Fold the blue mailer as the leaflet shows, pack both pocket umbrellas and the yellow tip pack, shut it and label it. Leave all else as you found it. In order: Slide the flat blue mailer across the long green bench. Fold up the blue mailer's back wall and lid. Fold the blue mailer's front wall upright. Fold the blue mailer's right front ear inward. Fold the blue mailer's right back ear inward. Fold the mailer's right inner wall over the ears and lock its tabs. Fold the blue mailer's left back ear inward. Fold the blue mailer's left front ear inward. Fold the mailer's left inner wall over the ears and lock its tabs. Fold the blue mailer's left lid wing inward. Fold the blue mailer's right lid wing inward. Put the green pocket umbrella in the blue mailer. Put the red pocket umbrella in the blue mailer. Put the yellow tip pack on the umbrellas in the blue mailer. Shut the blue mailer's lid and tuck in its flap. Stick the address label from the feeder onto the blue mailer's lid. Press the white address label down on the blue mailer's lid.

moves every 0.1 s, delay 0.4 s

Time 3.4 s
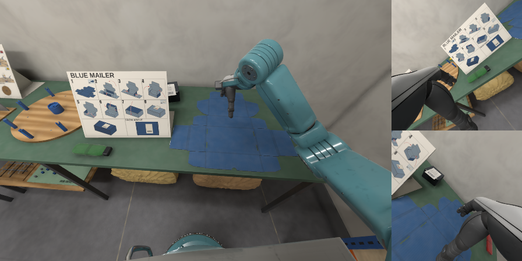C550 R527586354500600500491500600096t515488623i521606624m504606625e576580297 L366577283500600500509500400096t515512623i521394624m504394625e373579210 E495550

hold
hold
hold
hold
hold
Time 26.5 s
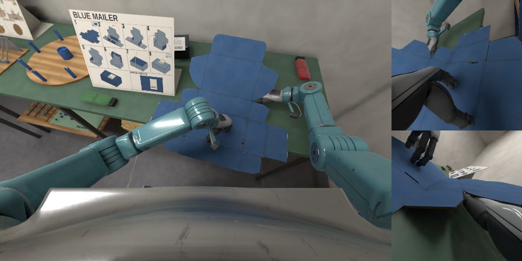C563 R567644358468594515415465539028t556604574i526641600m504653602e588590279 L520632313491599494419489442082t515499624i522407625m503396626e437596280 E500563

L447500521502495498500m501505500
L447501520502495497500
L447501520502495497500e456489488
L447501520502495498500
L450502522502495498500
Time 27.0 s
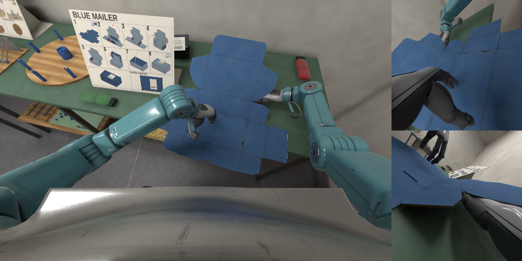C563 R567644358468594515415465539028t556604574i526641600m504653602e588590279 L502627320493600495423492437078t515499624i522407625m504405626e423595278 E500563

L454505522502496498500
L465510524501497498500
L477516525
L489517519
L496516509
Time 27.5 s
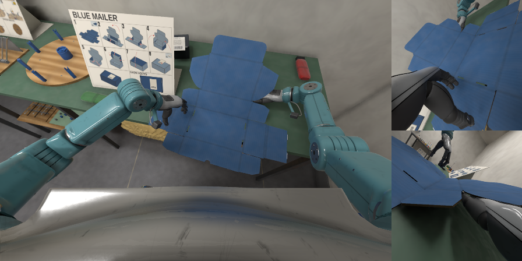C563 R567644358468594515415465539029t556604574i526641600m504653602e588590279 L473627332499600499429499430077t515499624i522407625m504407626e399589271 E500563

L499515503
L500514501
L499513499
Lm499497500
Lm499496501
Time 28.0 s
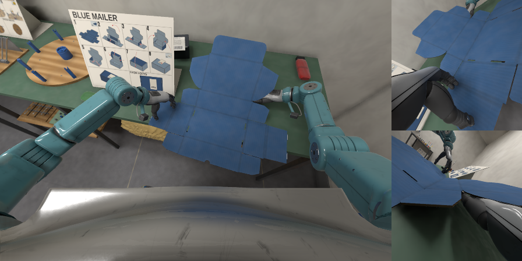C563 R567644358468594515415465539029t556604574i526641600m504653602e588590279 L464634341500600499430500428077t515499624i522407625m504407626e398588271 E500563

Lm499495501
Lt500498501i499499500
R500495501500500499500 Lt500497501m499494502
R500484499499500496500
R500475494497501493500 Lm498493502
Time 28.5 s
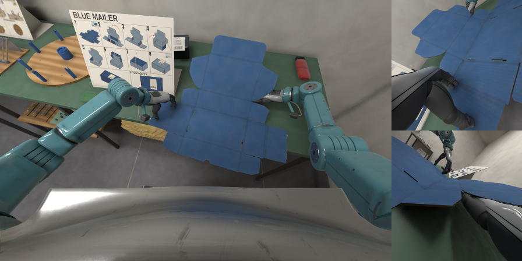C563 R567644358468594515415465539029t556604574i526641600m504653602e588590280 L464635342501600501430501428078t515501624i522407625m505410624e399588272 E500563

R497474484495501491500 Lm498492501
R494478476495500490500t498501500 Lt500497500m498492501
R491483470495499490500t501500500 L498513498499499501500m498491501
R490486469495499490500t501500500i501503497e508509476
R490491468495500489500t501500500 Lt501496500m498490501
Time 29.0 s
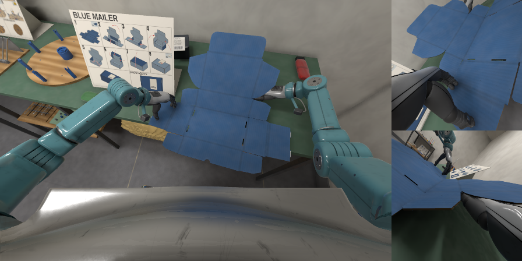C563 R568636356475596513413472541029t555604574i526641600m504653602e590592276 L464635342501600501430501428078t515501625i521406625m504409625e399588272 E500563

R489496467498500490500i501503497 Lt501496501
R488502465504500492500t503499500i500502498
R489507467508499495500t506498500i500501498 Lm499491501
R491510473508499496500t507498500 Lt503496501
R493512480509499495500t508497500i500499500
